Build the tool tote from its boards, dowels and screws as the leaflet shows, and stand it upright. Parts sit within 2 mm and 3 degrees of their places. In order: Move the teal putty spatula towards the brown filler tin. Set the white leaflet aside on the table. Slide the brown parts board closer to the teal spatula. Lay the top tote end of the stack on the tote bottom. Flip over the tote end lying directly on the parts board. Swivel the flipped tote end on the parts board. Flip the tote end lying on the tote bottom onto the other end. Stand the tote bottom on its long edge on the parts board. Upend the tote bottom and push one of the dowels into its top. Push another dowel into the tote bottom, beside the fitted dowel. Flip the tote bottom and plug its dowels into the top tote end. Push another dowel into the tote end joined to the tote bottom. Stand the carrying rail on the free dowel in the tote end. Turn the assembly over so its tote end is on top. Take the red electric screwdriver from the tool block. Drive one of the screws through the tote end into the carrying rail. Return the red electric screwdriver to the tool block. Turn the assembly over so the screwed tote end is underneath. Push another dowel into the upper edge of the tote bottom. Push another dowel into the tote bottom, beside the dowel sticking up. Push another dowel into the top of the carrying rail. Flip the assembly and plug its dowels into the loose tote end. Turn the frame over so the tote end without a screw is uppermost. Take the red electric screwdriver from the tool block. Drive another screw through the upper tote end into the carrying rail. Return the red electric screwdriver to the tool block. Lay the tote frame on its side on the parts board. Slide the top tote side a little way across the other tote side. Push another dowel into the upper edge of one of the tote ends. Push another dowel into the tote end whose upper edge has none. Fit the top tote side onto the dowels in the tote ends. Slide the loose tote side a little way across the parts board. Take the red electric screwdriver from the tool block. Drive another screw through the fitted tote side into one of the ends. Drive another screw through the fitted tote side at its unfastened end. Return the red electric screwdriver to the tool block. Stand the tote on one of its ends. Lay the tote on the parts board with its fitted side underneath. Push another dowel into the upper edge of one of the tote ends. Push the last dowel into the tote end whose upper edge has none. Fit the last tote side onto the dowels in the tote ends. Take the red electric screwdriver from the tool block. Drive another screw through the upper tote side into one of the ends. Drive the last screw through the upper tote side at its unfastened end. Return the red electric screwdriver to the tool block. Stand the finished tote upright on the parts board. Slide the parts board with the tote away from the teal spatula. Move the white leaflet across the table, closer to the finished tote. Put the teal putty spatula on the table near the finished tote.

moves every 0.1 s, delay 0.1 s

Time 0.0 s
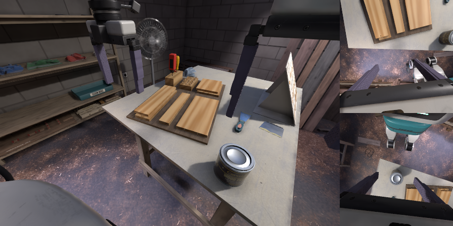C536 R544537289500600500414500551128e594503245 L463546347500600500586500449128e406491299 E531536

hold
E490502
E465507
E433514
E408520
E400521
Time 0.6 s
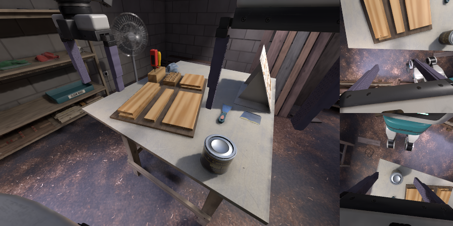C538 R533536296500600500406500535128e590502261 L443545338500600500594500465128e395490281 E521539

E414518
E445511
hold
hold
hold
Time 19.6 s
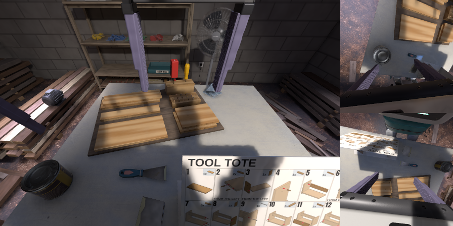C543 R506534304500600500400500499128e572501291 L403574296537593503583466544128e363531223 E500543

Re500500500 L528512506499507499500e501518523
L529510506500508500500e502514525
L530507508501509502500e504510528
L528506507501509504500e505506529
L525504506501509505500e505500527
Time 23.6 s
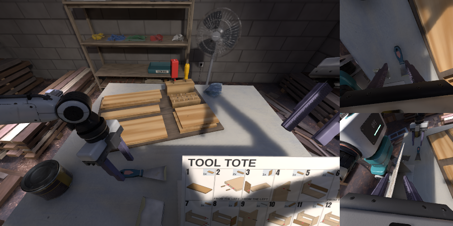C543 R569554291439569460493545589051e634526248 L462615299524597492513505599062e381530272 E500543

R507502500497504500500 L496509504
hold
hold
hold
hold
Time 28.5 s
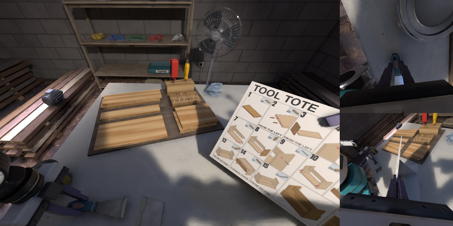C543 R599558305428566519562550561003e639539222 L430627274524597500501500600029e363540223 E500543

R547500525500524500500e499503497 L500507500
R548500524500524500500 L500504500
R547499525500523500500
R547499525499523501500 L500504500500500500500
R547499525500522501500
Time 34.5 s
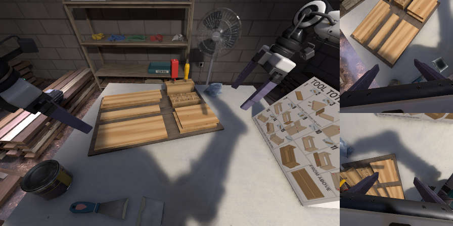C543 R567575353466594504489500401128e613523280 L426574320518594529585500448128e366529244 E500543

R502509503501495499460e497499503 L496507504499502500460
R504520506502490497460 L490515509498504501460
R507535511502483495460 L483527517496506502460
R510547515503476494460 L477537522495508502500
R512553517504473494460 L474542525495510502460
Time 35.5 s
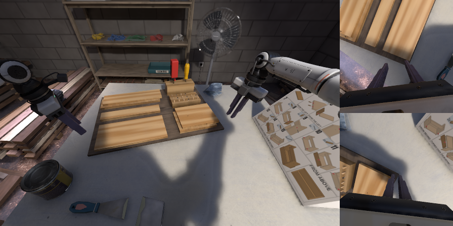C543 R576613365482598496556507417003e597538293 L405607339518598509568494427050e372532259 E500543

R503509504 L482526517497506503460
R501503501 L489516510498504502460
R501500500500500500500 L495507505500502501478
hold
L500500501
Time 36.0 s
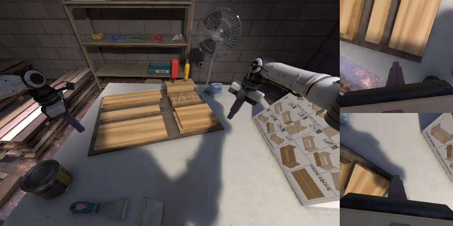C543 R577617366485599496562507422000e593541295 L398617345515599503562493422000e378536270 E500543

hold
hold
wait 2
R499505500 L501505500
R498511500 L501511501
R496520500 L502519501
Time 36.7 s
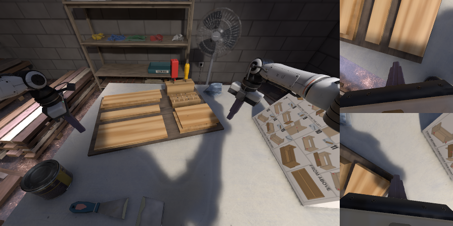C543 R576619366485599496562507422000e593541295 L398619345515599504562493422000e378537270 E500543

R495525499 L503525501
R496524499 L503524501
R496519500 L503519502
R494512499 L505512502
R492506498 L508506502
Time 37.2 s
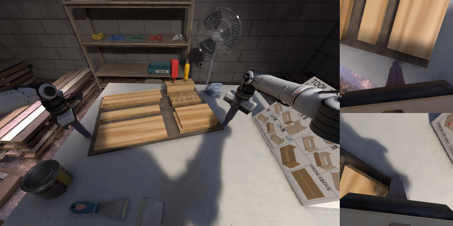C543 R574630366485599496562507422000e590547295 L400630346515599503562493422000e380542272 E500543

R491502498 L510501502
R487501497 L513501503
R485501497 L515501503
R484501497 L516501503
hold
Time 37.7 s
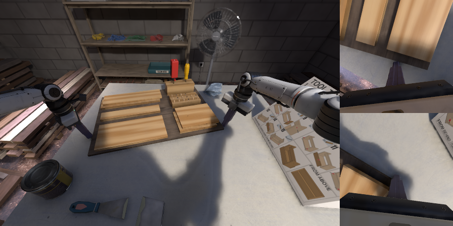C543 R573631366488599498561506421000e591547295 L401631346512599503563495422000e381542273 E500543

hold
R485501492 L517501499e500498501
R486501487 L518501494
R488501479 L521501485
R490501471 L523501476
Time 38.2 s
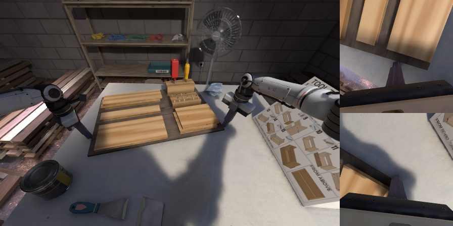C543 R574630364488599499561506421000e595546293 L401631345511599505563496423000e381541272 E500543

R491501467 L523501472
R490501467 L523501472
R490501468 L523501472
R490501467 L523501471
R490501467 L523501471
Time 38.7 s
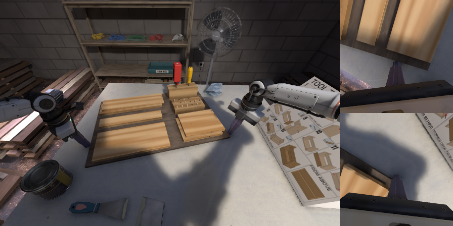C543 R577630351489599500560507421000e609543284 L404631332511599505564498423000e374540262 E500543

R490501466e517496484 L522501473
R490501464497499505500e518495482 L522501477498504495500
R490501460497501505500 L522501481498505495500
R491501455496503504500 L521501486498506494500
R490501451496504504500 L521501491498508494500
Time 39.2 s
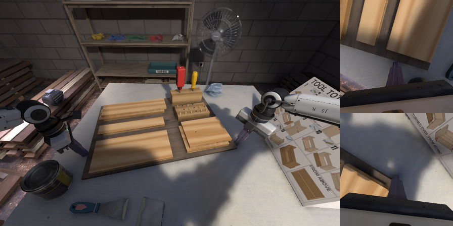C543 R580631335488599501558507419000e621540273 L407631321510599505561498421000e370539255 E500543

R490501449496504505500 L522501494499509495500
R490502449496504505500 L523501495499509495500
R489502449496505505500 L523501496499509494500
R488502448496505505500 L523501495499509494500
R487502447497505505500 L524501495499509494500e503499507
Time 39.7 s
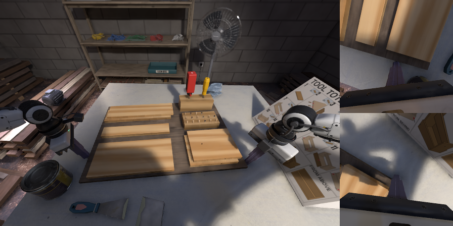C543 R583631312489599502546507412000e632540255 L410631320511599502549496413000e370540255 E500543

R487502448497505505500 L525501495499509495500
R486502453496504506500 L525501495499508495500
R486502461496503506500 L524501496499507494500
R485502474 L522501497
R485502485497499505500 L520501499499503494500
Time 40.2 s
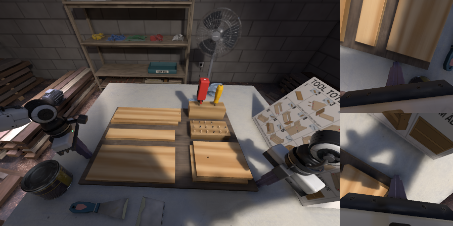C543 R584631291489599504535507407000e638540236 L413631320511599501539497408000e371539257 E500543

R489502491 L515501499
R494501493 L509500499
R500495493 L504494500
R504486493 L499485500
R505472498 L499469500
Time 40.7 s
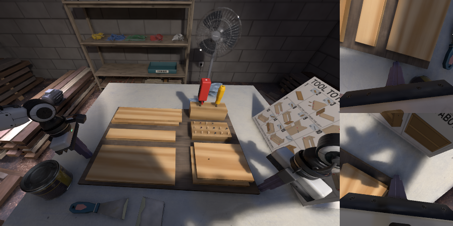C543 R584629288486599502536507407000e639540232 L413630320514599499536494407000e371539257 E500543

R502465499 L499463500
R500470500 L500470500
R500481500 L499481500
R500491500 L500491500499500500500
R500498500
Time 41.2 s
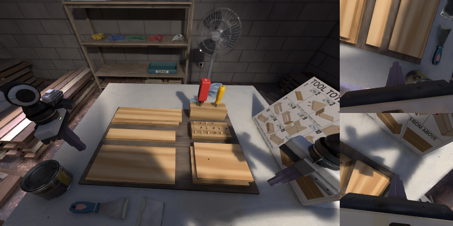C543 R585615288485599501536507407000e639538227 L412615320516599500536494407000e369536254 E500543

hold
hold
hold
hold
hold
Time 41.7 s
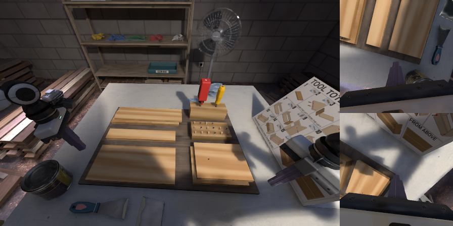C543 R585615288485599501536507407000e639538227 L412615320515599499536494407000e369536254 E500543

hold
hold
hold
hold
hold
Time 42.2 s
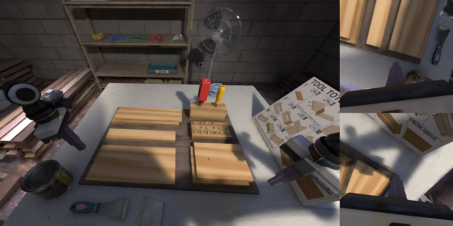C543 R585615288485599501536507407000e639538227 L412615320515599499536494407000e369536254 E500543

B500500499
B497500492
B492500482
B490500478
B494500486
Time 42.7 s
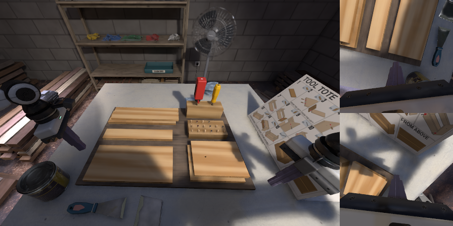C543 R585615288485599501536507407000e639538229 L412615320515599499536493407000e369536253 E500543

hold
hold
hold
hold
hold
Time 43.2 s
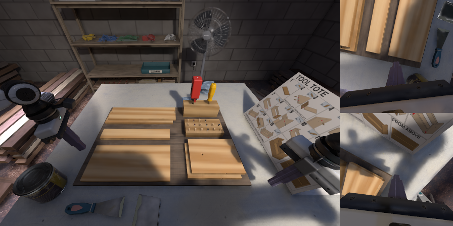C543 R585615288485599501536507407000e639538227 L412615320515599499536494407000e369536254 E500543

R498499508 L510500500500502500500
R495497518500499500500 L523499499501505500500
R492495532500498500500 L539498499502509500500
R489493543500497500500 L552498498502512500500
R488493547500497500500 L559498497502513500500e517496529
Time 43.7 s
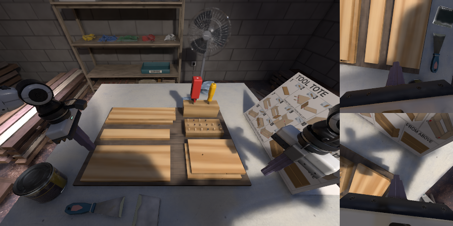C543 R582613299485599500538506408000e638538236 L425614320515599500527496404000e371536258 E500543

R489493544500497500500e487496542 L561498497502514499500e522495533
R492495532 L560496497502514499500e527496535
R495497520501499500500 L560497497502513499500
R498499510 L561497498502513499500
L561497498502514499500
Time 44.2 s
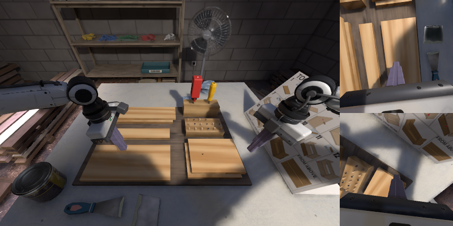C543 R578609317485599499542506410000e632536256 L459612318515599499501499400000e384533276 E500543

L560498497502514500500e542496532
L560497498503514499500
L560497498503513499500
L560498497503513499500
L558497498503513499500e549499517
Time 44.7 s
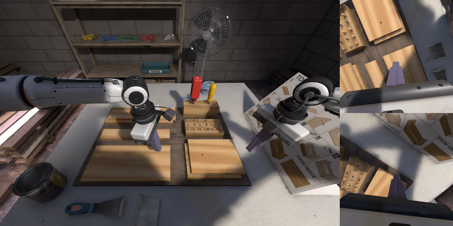C543 R578610317485599500542507410000e632537256 L492611317515599499475503403000e409533294 E500543

L553497498502512499500e548499513
R500499500 L539498499502509499500e534499507
L524499499501505499500e520500503
L511499500501502499500e508501501
R500499500
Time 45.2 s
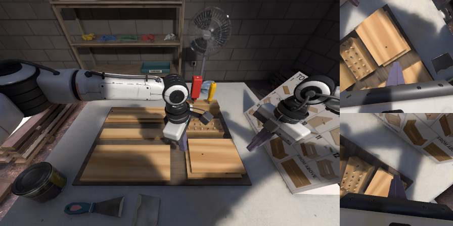C543 R578610317485599500542507410000e632536256 L514609316516599500459506409000e431532300 E500543

L500501500500500500500
L499501500
hold
hold
hold
R499505500 L501505500
